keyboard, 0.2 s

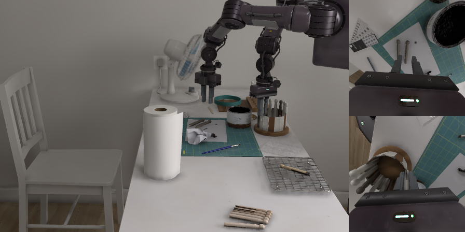R 373 595 1911, -1 100 0, -87 -1 -49, 12. L 148 571 2014, 0 100 0, 77 0 -64, 26. Base. Camera 687, 0 31 95, 100 0 0

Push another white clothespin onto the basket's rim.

R> x12
